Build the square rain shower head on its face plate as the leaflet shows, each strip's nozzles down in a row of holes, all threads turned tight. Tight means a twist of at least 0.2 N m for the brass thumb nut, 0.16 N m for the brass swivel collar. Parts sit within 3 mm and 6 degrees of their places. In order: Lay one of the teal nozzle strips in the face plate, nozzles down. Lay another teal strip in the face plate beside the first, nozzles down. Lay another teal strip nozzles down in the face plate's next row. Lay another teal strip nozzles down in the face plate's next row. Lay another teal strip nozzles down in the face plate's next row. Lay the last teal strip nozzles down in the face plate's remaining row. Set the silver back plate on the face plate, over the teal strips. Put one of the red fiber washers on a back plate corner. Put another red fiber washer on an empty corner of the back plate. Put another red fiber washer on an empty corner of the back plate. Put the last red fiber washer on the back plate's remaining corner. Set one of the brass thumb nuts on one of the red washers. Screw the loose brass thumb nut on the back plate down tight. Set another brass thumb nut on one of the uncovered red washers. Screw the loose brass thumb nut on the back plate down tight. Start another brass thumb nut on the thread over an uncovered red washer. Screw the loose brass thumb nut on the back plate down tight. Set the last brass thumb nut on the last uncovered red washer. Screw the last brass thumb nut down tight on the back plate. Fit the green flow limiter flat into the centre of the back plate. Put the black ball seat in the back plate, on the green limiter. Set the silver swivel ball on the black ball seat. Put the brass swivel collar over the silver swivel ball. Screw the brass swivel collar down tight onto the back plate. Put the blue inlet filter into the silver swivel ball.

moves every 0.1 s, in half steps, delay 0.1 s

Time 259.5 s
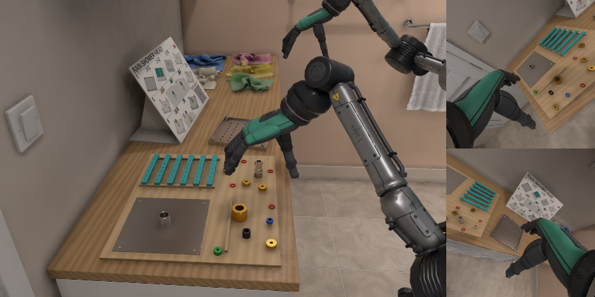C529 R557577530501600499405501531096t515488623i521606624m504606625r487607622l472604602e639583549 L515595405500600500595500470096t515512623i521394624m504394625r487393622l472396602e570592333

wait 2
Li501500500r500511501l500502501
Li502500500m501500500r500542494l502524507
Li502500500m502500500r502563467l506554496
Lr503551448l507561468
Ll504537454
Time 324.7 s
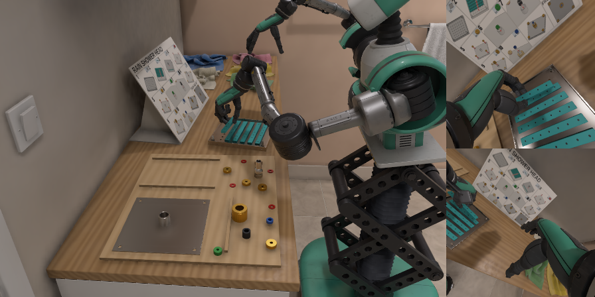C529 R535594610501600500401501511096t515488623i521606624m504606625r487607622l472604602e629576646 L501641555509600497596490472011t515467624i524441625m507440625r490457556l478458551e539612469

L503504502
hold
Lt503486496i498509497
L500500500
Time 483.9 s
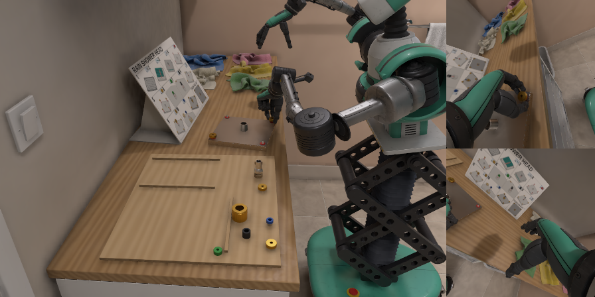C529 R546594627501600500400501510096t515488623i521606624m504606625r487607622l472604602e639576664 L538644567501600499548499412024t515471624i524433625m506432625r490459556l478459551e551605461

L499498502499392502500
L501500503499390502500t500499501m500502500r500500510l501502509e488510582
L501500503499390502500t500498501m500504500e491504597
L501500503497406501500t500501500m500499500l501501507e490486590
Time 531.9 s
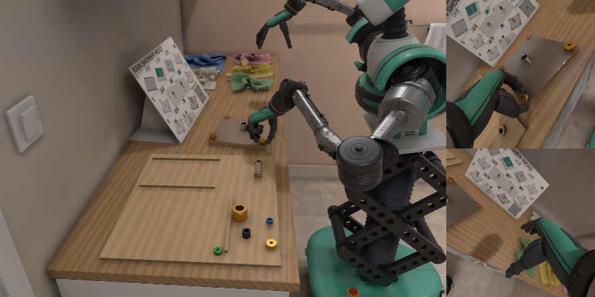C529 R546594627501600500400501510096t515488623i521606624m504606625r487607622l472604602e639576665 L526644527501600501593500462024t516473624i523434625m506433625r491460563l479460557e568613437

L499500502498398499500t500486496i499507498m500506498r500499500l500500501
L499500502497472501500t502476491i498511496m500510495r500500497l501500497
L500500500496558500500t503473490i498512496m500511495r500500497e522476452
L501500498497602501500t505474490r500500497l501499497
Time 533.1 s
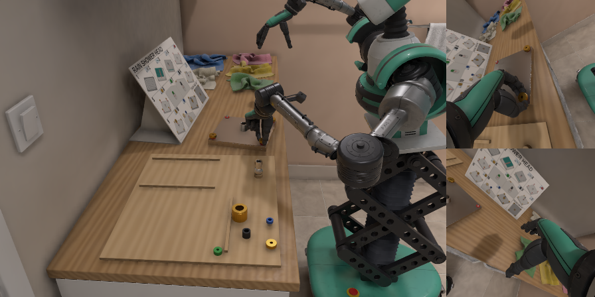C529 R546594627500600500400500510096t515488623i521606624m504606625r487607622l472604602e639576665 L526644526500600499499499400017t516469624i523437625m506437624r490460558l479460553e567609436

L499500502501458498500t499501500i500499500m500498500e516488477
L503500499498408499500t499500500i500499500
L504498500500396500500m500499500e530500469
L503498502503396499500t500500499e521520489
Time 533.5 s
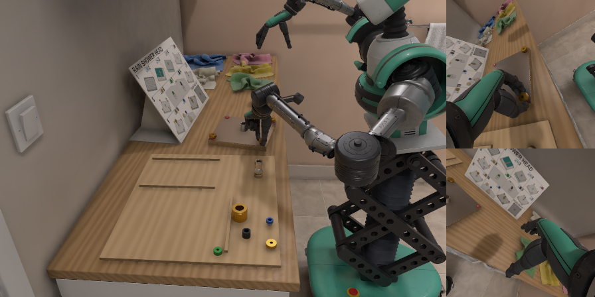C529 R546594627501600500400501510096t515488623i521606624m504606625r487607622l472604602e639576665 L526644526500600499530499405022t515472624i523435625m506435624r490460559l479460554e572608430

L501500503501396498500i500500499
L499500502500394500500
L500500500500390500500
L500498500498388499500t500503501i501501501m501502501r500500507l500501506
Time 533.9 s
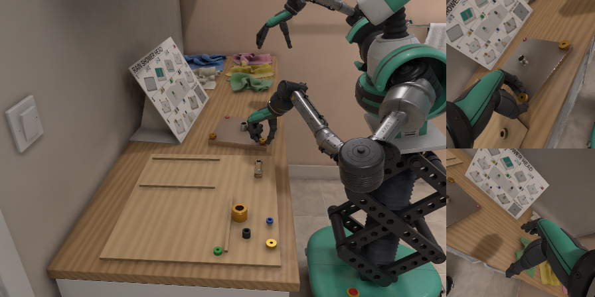C529 R546594627501600500400501510096t515488623i521606624m504606625r487607622l472604602e639576665 L526644527501600500584500446022t515472623i523435624m506435624r490460559l479460554e572612433

L499500502498390499500
L499500502
L502500501496526500500t501485497i499505499m500506498r500499500l500499500
L502500497496588500500t503470490i498512496m499513494r500500497l501499498e534464427
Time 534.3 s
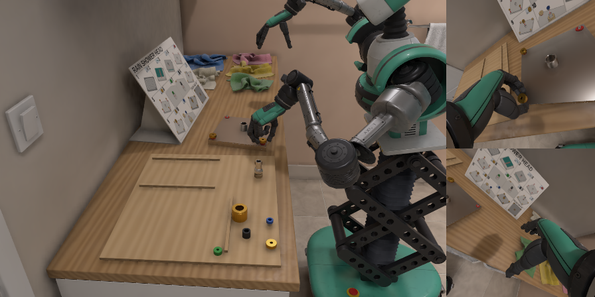C529 R545594628501600500400501510096t515488623i521606624m504606625r487607622l472604602e639576665 L526644527500600502600500508023t515475624i524436625m507436625r490460566l478461559e565618445

L503500495498608499500t504463484i497516494m499516492l501499497
L501500498500610500500t502470487i498512495m499515493r500500497
L498500499502608501500t500474490r500500497l500500498
L498498499503606499500t499479493i499509497m500511496l500500498
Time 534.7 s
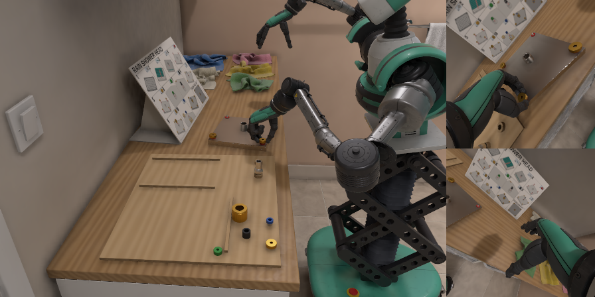C529 R546594627501600500400501510096t515488623i521606624m504606625r487607622l472604602e639576664 L526644527501600499576499435015t517468623i523439624m506437625r490460562l479460556e573610431

L497498498503606499500t498483494i499507498m500510496r500500497l500500498
L497500498502606501500t498489497i499504499m500506498r500500499
L496500500502608501500t500498500i499501500m500501500r500500501l500500501
L496498500503576499500t500501500i499500500m500499500
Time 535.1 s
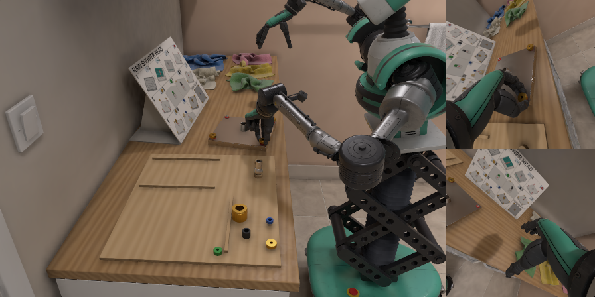C529 R546594627500600500400500510096t515488623i521606624m504606625r487607622l472604602e639576665 L526644526500600499507499400017t518469624i524438625m506437625r491460560l479460554e569610435

L497498501501494498500i500499500m500499500
L498500499499424497500t499501499i500499499m500498499
L503500499501398498500t499501499i500499499
L504498500500394500500m500498500
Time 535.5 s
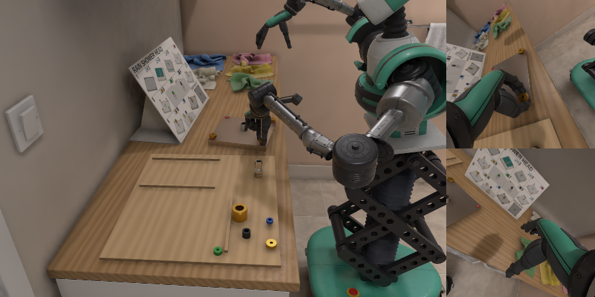C529 R546594627501600500400501510096t515488623i521606624m504606625r487607622l472604602e639576665 L526644526501600499523499403021t518472624i524435625m506436624r491460561l479460556e572609431

L502498501500396500500
L499500502500396500500e487514518
L499500502500392500500
L499500502500390500500t497500501i500496501m500502500r499500505l500501504
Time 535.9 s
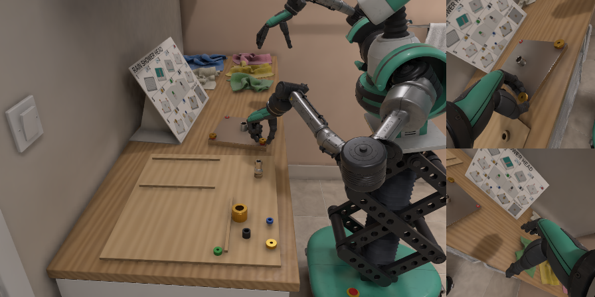C529 R546594628501600500400501510096t515488623i521606624m504606625r487607622l472604602e639576665 L526644526501600500585499447023t518473623i524435624m506434625r491460561l479460556e570612434

L499500502498388499500t497499501m500503500
L500500500497398501500t498498501i500497501e453532593
L502500501497440501500t499500500m500499500r500500501
L502500501t501488497i499506499m500504498r500500499l501500499
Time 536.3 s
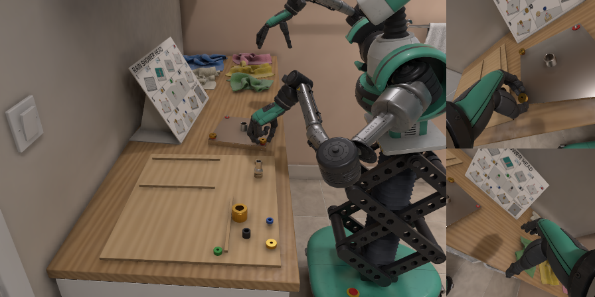C529 R546594628501600500400501510096t515488623i521606624m504606625r487607622l472604602e639576665 L526644527499600502598500520024t515473624i524432625m506436625r490460566l478461560e562619450

L501500498497496498500t503474490i499513496m500511495r500500497l501500497
Lt503473490i499513496m499512495
Lt503476491i499508497m499512495r500500497l501500497
L497498501498512499500t503473489i498510497m499514494r500500497l501499497
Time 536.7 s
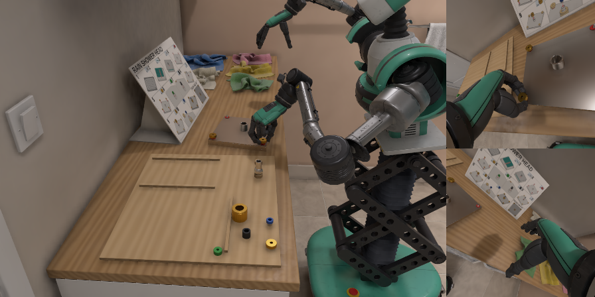C529 R546594627501600500400501510096t515488623i521606624m504606625r487607622l472604602e639576665 L526644527500600501597500524016t515469623i524438624m506437624r490460563l479461557e562619451

L498500499500552500500t503472488m500514494
L500500500500590500500t503472489i499511497m500515494r500500497l500500498
L503500499500608500500t502474490i499509497m500513495r500499497l500500498
L503500499500610500500t500476491i499509497m500512495l500500498e544458424
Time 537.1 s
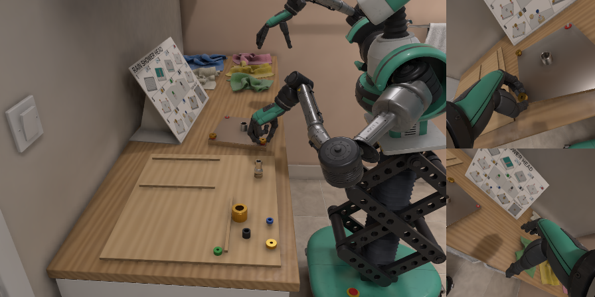C529 R546594627500600500400501510096t515488623i521606624m504606625r487607622l472604602e639576664 L526644527500600499598500478016t516469623i523438624m506438624r490460560l479460554e569614437

L502500501501608498500t500480493i499507498m500510496r500499498l500499498
L502500501503608499500t499485495i499505499m500508497r500499498
L503500499503606499500t499486496i499504499l500499499
L503500499503604499500t499489497i500503499m500506498
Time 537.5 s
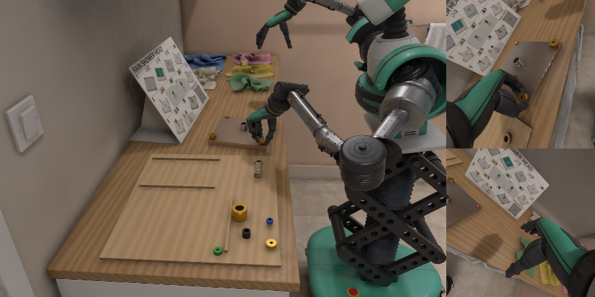C529 R546594627501600500400501510096t515488623i521606624m504606625r487607622l472604602e639576665 L526644526500600499551499414017t516469624i523437624m506437625r490459557l478459552e572608430

L501500498503606499500t500496499i500501499m500503499
L501500498502600501500t501500500i500499500m500500499r500500501l500501501
L500500500500528500500t501501500i500499500m500499500
L500500500500442500500t501501500i500498500m500498500
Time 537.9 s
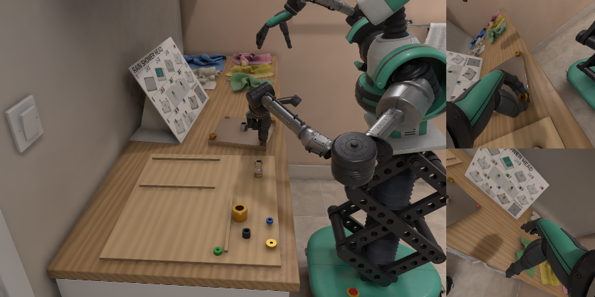C529 R546594628501600500400501510096t515488623i521606624m504606625r487607622l472604602e639576665 L526644526500600500484500401019t516471624i523437624m506436624r490459557l478460552e567609436

L501498498500402500500t500501499i500498500
L501498498500394500500m500499500e531500472
L500498500502394501500t500501500
L500498500502394501500
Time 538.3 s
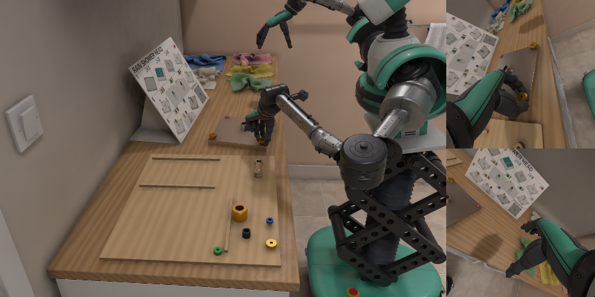C529 R546594627500600500400500510096t515488623i521606624m504606625r487607622l472604602e639576664 L527644526501600499552499414023t516472623i523434624m506433625r490459558l478460552e573609430

L499500497499392502500
L498498499499390502500t499501501i500497501m500499500r500501504l501501503
L499498502499390502500t499497501r500501508l501501507
L499498502499392502500t499500500m500501500
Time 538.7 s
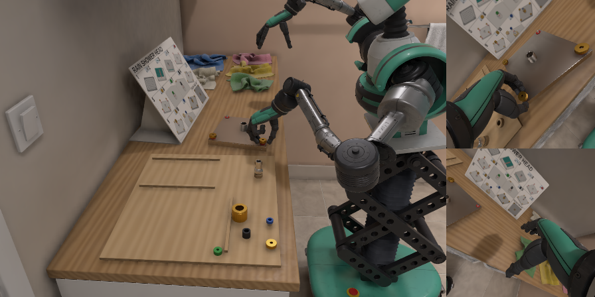C529 R546594627501600500400501510096t515488623i521606624m504606625r487607622l472604602e639576665 L527644526501600501598499478025t516473624i523432625m506433625r490460560l478461554e567616441

L500496500499454502500t501488497i500506499m500507498r500500503l500500503
L502498501497544501500t503475490i499514496m500514495r500499498l500499498
L499500497497594501500t504464484i498519494m499518492r500500497l501500497
L499498497502608501500t503467485i498515495m499516493r500500497l501499497
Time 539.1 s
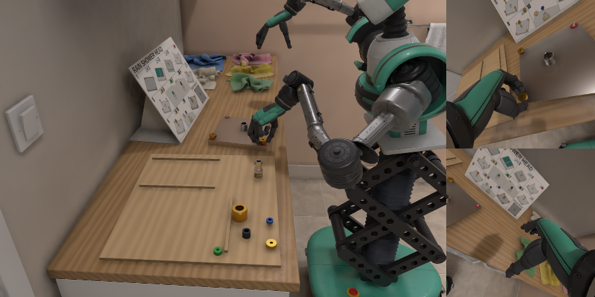C529 R546594628501600499400501510096t515488623i521606624m504606625r487607622l472604602e639576665 L527644526501600500599499486017t516468623i524436624m506437624r490459564l479461557e569616439

L500498500502610501500t502470486r500500497l501499498
L498498499502608501500t500473488i498514495m500514494r500500497l500500498
L497498501502606501500t499478491i498512496m501512495r500500497l500500498
L499498502502604501500t498481493i498511497m501510496r500500497l500500498
